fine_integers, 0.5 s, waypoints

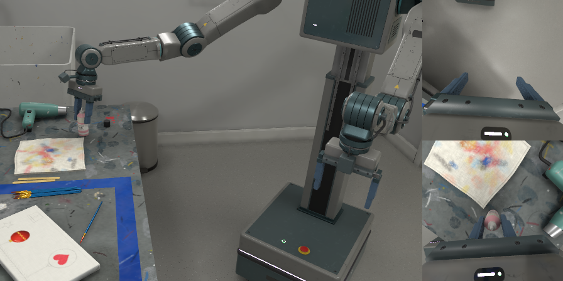R 681 -647 821, 21 0 -98, 0 -100 0, 36. L 725 239 932, 0 0 -100, 0 100 0, 110. Camera 1645 416 1525, -76 -44 -48, -54 84 7
68131,-64724,82127,-31212,41,-3250,3553,72459,23901,93223,11,-31396,-29,11000

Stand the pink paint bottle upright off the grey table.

68265,-61611,85547,-31180,-632,-3281,2560,72548,20255,90226,593,-31440,2185,7000
